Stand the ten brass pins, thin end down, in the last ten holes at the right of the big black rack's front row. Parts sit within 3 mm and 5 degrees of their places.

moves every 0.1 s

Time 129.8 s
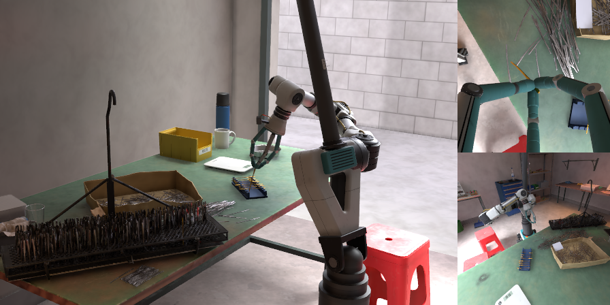C516 R527659781462592508496490599000t500496699i507502700m492503700e609624840

R468487421519453491500e409452476
R467490422516451493500e419459469
R466494423514450495500
R464497425512450498500
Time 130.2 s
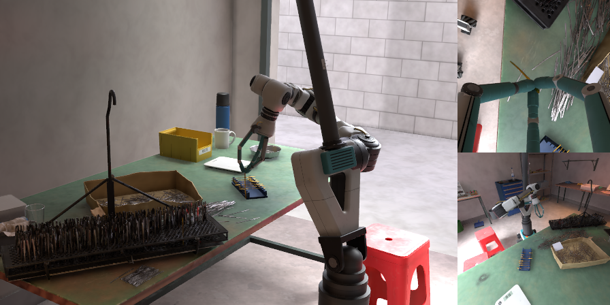C516 R516656756466594506443474578000t500496699i507502700m492503700e579609831

R462500426511450500500
R460502429509449503500
R457505431508449506500
R454509435507450509500
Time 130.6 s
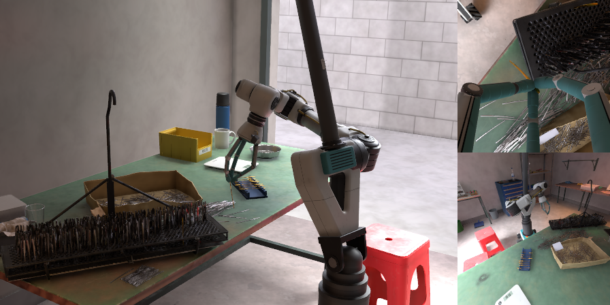C516 R502657732463593495411466532000t500496699i507502700m492503700e557609818

R451512438507452511500
R448515443506456512500
R447517448505462512500
R450517456504470510500
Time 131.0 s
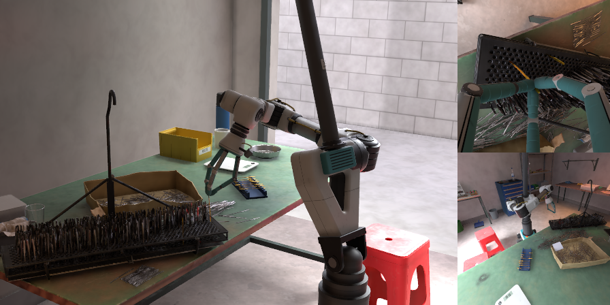C516 R485662712457588482412454485000t500496699i507502700m492503700e544617808

R456516465503479508500
R467512475501487506500
R477509483
R487505490500497502500
